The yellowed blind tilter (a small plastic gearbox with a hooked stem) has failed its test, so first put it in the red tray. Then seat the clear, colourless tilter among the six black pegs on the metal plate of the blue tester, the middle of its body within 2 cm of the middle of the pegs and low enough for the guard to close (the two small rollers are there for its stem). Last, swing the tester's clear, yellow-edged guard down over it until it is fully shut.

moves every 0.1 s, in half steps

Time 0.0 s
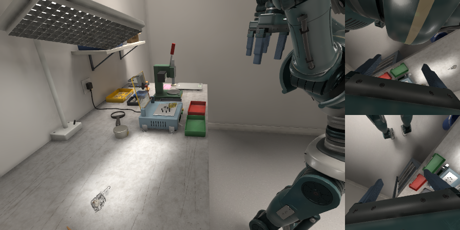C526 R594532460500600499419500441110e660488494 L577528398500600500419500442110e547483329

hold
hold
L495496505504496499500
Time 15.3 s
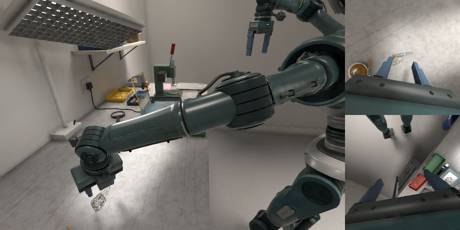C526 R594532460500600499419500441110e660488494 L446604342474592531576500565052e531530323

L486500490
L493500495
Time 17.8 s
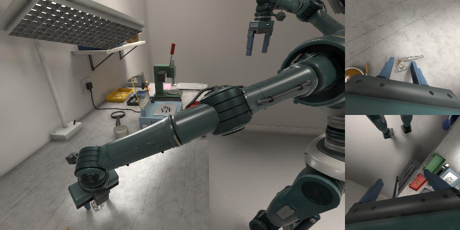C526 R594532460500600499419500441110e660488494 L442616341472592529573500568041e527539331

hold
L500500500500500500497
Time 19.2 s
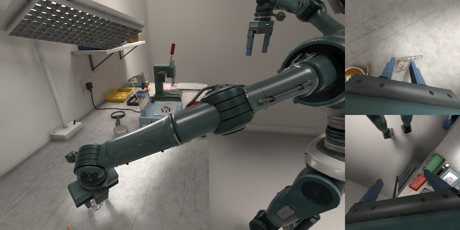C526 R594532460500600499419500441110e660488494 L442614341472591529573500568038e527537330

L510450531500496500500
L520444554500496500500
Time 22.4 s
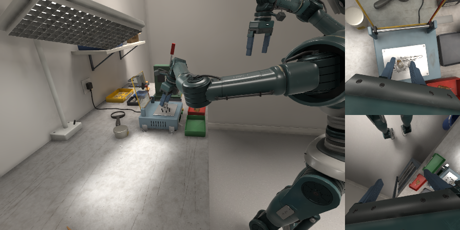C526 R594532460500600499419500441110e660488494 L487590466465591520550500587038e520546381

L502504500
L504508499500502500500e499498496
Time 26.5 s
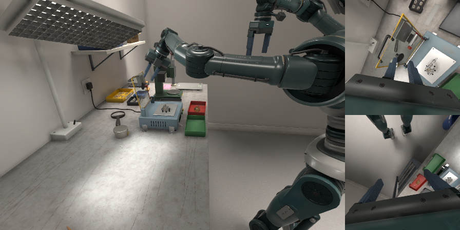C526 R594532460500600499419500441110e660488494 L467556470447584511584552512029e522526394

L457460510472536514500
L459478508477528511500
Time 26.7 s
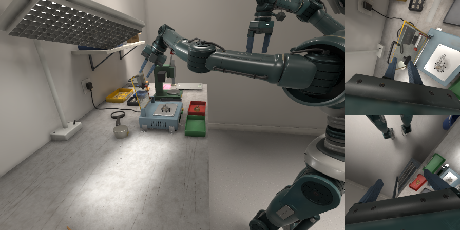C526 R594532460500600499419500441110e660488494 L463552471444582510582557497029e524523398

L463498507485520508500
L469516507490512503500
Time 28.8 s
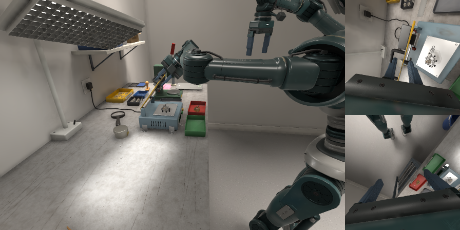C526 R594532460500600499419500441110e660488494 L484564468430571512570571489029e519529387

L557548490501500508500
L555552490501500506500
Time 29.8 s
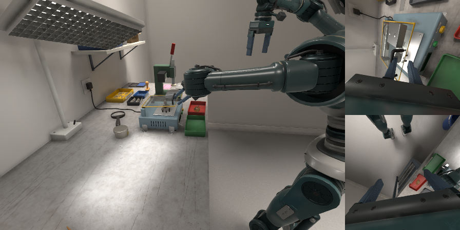C526 R594532460500600499419500441110e660488494 L504588465425565513565576489029e520541388

L492516501
L492514501500500502500
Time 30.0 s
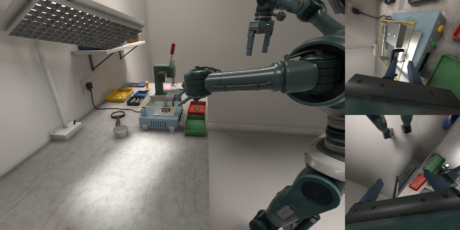C526 R594532460500600499419500441110e660488494 L504590465425565512564576490028e521542388

L490510501
L490510501
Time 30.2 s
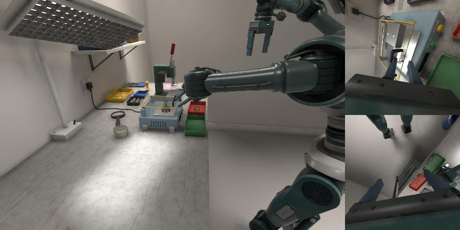C526 R594532460500600499419500441110e660488494 L504591465425565513564576489029e521542388

hold
L498500502
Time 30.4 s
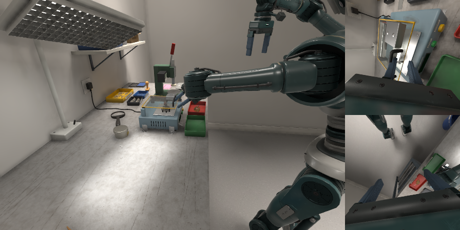C526 R594532460500600499419500441110e660488494 L503591465425565512564576490029e521542388

L508492501
L516486498
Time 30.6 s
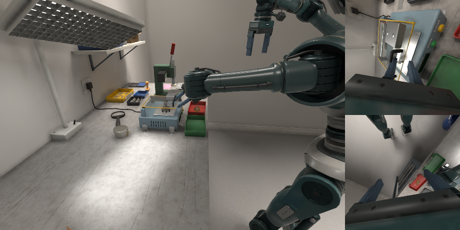C526 R594532460500600499419500441110e660488494 L504591465425565512564576490029e521542389

L522480497
L526478496
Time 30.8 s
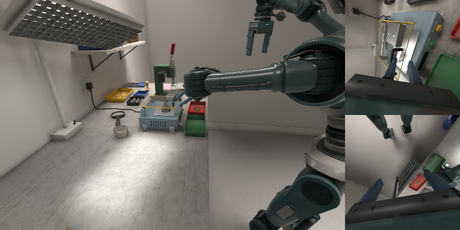C526 R594532460500600499419500441110e660488494 L506589465425565513564576490029e521541389

L524480497e501486510
L516484498e499478506
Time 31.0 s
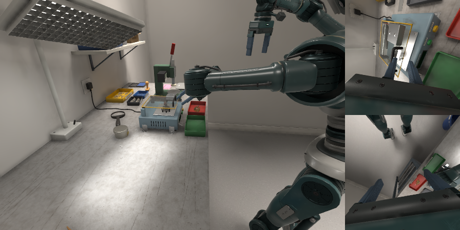C526 R594532460500600499419500441110e660488494 L509587464425565513564576490029e521540389

L508492499
hold
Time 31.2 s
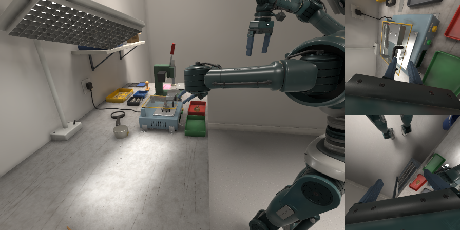C526 R594532460500600499419500441110e660488494 L510585464425565513564576490029e521538390

hold
hold
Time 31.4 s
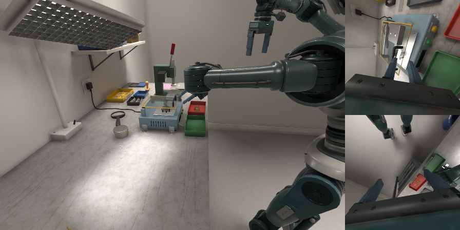C526 R594532460500600499419500441110e660488494 L510585464425565512564576490029e521538390

L500490500500500500540
L502478500
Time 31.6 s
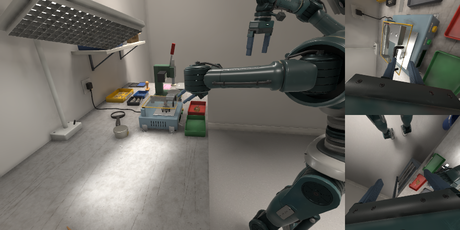C526 R594532460500600499419500441110e660488494 L510584464425565512564576490037e521538390

L506462499e498466502
L508450499e498460502
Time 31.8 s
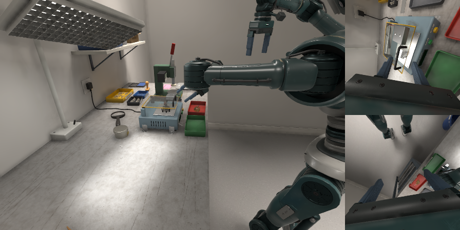C526 R594532460500600499419500441110e660488494 L510579464425564513564576490055e520535390

L510444499e498464500
L508446499e500464500
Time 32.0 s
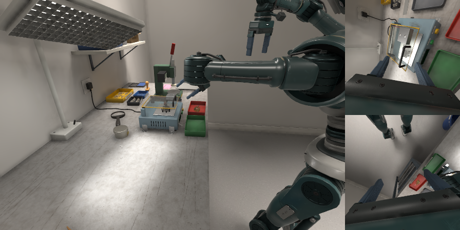C526 R594532460500600499419500441110e660488494 L512573464425565513564576490069e520531390

L506456499e503462504
L504472499e503474504
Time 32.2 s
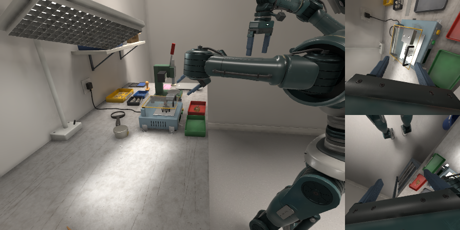C526 R594532460500600499419500441110e660488494 L512569464425565512564576490069e520527390

L502488500e503486504
Le500496500
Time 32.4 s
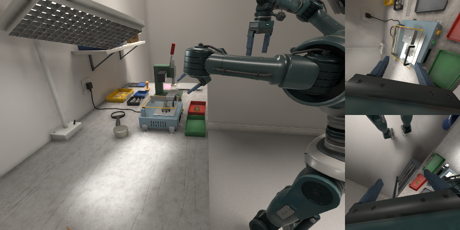C526 R594532460500600499419500441110e660488494 L512568464425565512564576490069e521525390

hold
hold
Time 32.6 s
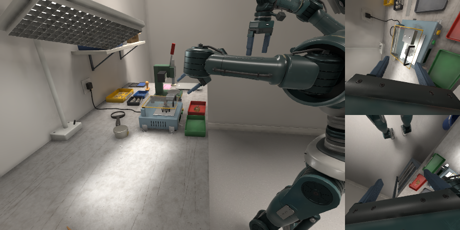C526 R594532460500600499419500441110e660488494 L512568464425565512564576489069e520525390

hold
hold
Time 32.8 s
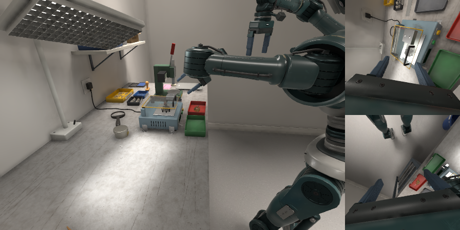C526 R594532460500600499419500441110e660488494 L512568464425565512564576490069e520525390

hold
hold
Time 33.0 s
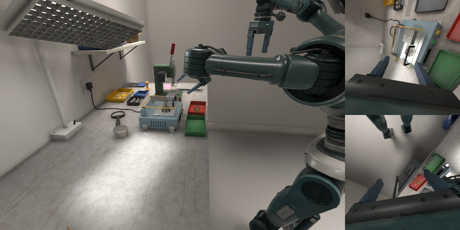C526 R594532460500600499419500441110e660488494 L512568464425565512564576490069e520525390

hold
hold
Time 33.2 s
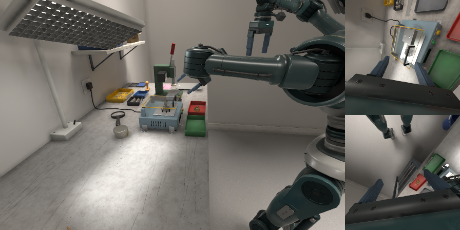C526 R594532460500600499419500441110e660488494 L512568464425565512564576490069e520525390

done
